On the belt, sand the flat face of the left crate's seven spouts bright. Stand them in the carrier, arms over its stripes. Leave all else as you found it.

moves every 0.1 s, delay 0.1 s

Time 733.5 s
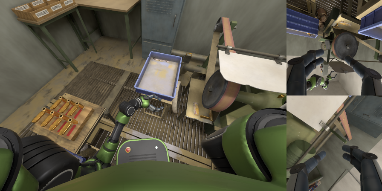C558 R715552348511563577443441557040t500471646i512528647m488528647e641563287 L530649322594535501498504600051t500535645i512466647m488467646e442658231 E496558

hold
hold
hold
hold
hold
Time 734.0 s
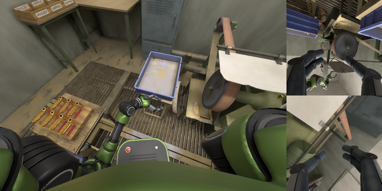C558 R715552348511563577443441557040t500471646i512528647m488528647e641563287 L530649322594535501498504600051t500535645i512466647m488467646e442658231 E496558

hold
hold
hold
hold
hold
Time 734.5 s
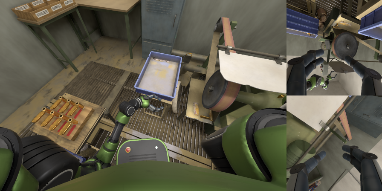C558 R715552348511563577443441557040t500471646i512528647m488528647e641563287 L530649322594535501498504600051t500535645i512466647m488467646e442658231 E496558

hold
hold
hold
hold
hold
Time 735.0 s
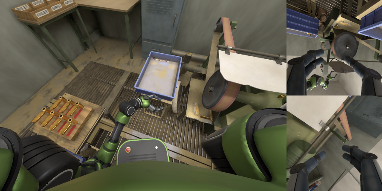C558 R715552348511563577443441557040t500471646i512528647m488528647e641563287 L530649322594535501498504600051t500535645i512466647m488467646e442658231 E496558

hold
hold
R500487493501501498500t500505500i500495500m500495500
R503474487503503495500
R505457477505505492500t500505500i500495500m500495500
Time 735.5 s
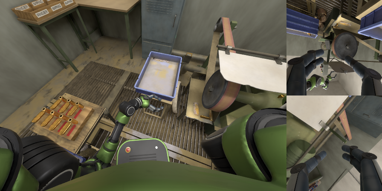C558 R715551347512563577443441557035t500473646i512525647m488526647e641563287 L530649322594535501498504600051t500535645i512466647m488467646e442658231 E496558

R507446469506507490500t500505500i500495500m500495500
R507441462507508488500t500505500i500495500m500495500
R507440457507509488500t500505500i500495500m500495500
R507442454507510488500t500505500i500495500m500495500
R507444450508510488500t500505500i500495500m500495500
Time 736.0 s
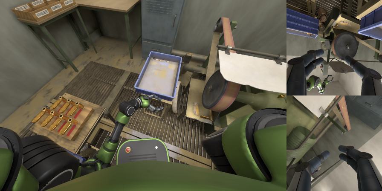C558 R719531335527554580441445558020t500481646i512518647m488519647e643559282 L530649322594535501498504600051t500535645i512466647m488467646e442658231 E496558

R507449446508510488500t500505500i500495500m500495500
R507453442508510489500t500505500i500494500m500495500
R508459438507511489500t500505500i500494500m500495500
R509465435507512490500t500505500i500494500m500495500
R511473433507512490500t500505500i500494500m500495500
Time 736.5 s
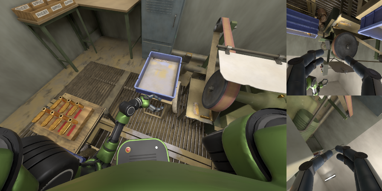C558 R723512314546541579441448561005t500488646i512510647m488511647e646556271 L530649322594535501498504600051t500535645i512466647m488467646e442658231 E496558

R514480431507513491500t500506500i500495500m500495500
R517489430507513492500t500502500i500499500m500497500
R521498430508513494500t500506497i500495498m500495498
R524508432509512495500t500512494i500489495m500490496
R528516435509512496500t500518490i500484492m500486493
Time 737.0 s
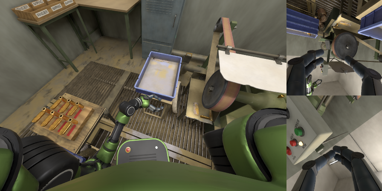C558 R730507288562528573446448566000t500495645i512504646m488505646e649559257 L530649322594535501498504600051t500535645i512466647m488467646e442658231 E496558

R531524440510512496500t500515491i500487493m500488494
R534531444511512497500t500508496i500492496m500494497
R537538452512511498500t500501500i500498499m500499500
R540544459513510498500t500498501i500500501m500501501
R543549468514510498500m500501500
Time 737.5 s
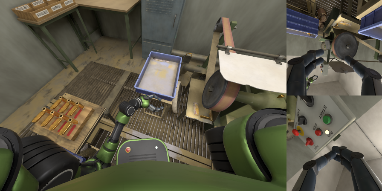C558 R743517267574515566454440566000t500497644i512503646m488504646e650570244 L530649322594535501498504600051t500535645i512466647m488467646e442658231 E496558

R543552477515510497500i500499500
R538549487514508497500i500499499
R532542494512507497500
R520528498
hold
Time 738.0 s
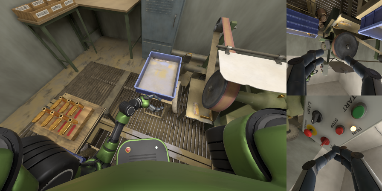C558 R758535259581502559459431559000t500495644i512504646m488505646e648584240 L530649322594535501498504600051t500535645i512466647m488467646e442658231 E496558

R503505500m500499500
hold
hold
hold
hold
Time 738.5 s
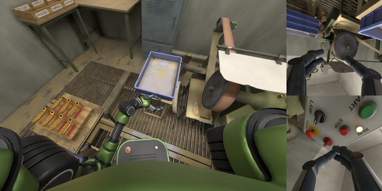C558 R760538260582500558459430558000t500495644i512504646m488505646e647586241 L530649322594535501498504600051t500535645i512466647m488467646e442658231 E496558

hold
hold
hold
hold
hold
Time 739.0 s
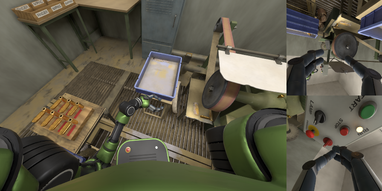C558 R760538260582500558459430558000t500495644i512504646m488504646e647586241 L530649322594535501498504600051t500535645i512466647m488467646e442658231 E496558

hold
R502500508501500500500
R505501518
R508501527
R509500530
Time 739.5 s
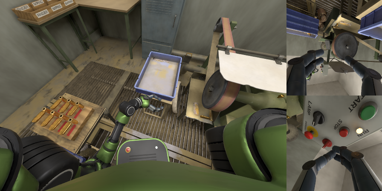C558 R761538263582500558459429558000t500495644i512504646m488504646e647586242 L530649322594535501498504600051t500535645i512466647m488467646e442658231 E496558

R508499527
R507498522t500501500
R504499513
R502499507
hold
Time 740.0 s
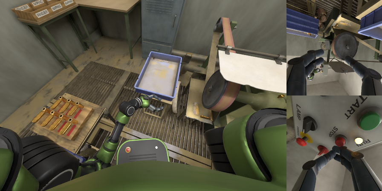C558 R765538272582500558459429558000t500496644i512504646m488505646e648584248 L530649322594535501498504600051t500535645i512466647m488467646e442658231 E496558

hold
Ri500498499
hold
hold
R499499501
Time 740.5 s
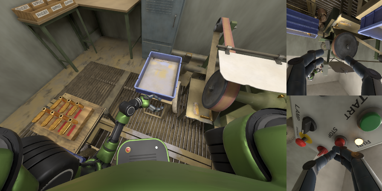C558 R765538272582500558459429558000t500496644i512504646m488505646e648583248 L530649322594535501498504600051t500535645i512466647m488467646e442658231 E496558

R500499503
R501499505
R501499505
R501499506
R501499506
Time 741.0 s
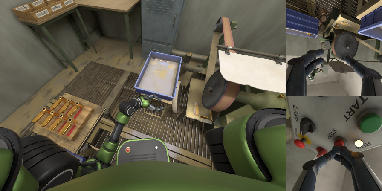C558 R765538274582500558459429558000t500496644i512504646m488505646e648583249 L530649322594535501498504600051t500535645i512466647m488467646e442658231 E496558

R501498506
R502499507
hold
R501499505
Ri500500501
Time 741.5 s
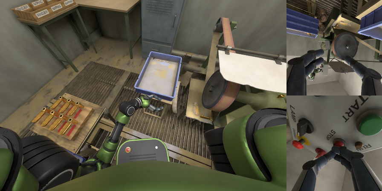C558 R766538275582500558459429558000t500495645i512502645m488505646e648582250 L531649322594535501498504600051t500535645i512466647m488467646e442658231 E496558

hold
Rt500500499
Ri500501500
hold
R498500497t500498500i500505501m500502500
